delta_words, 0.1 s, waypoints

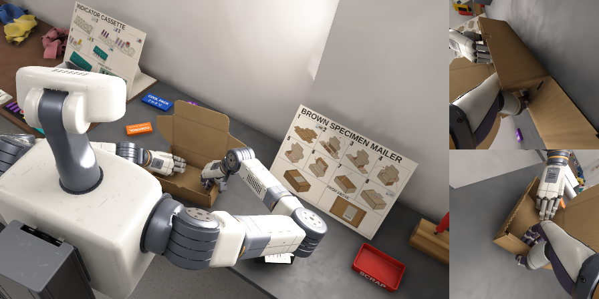R 35 1104 840, 15 99 4, -90 12 41, 32, tips 15 26 124, 21 73 125, 4 73 125, -13 70 122, -28 69 109. L -146 1117 946, 9 71 70, -94 -16 28, 24, tips 15 -41 123, 22 -55 120, 4 -105 125, -13 -106 121, -28 -104 102. Base. Camera 1134, 5 73 68, 100 -6 0

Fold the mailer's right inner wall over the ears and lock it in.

R right 2 down 1 away 1 tipaway 1 tipleft 2 close 1t500502500i500500500m500500500r500496500l500496500 L left 4 down 11 away 2 tipnear 1 tipleft 2 close 14t500489496i499503499m506504501l500500500 B500500500
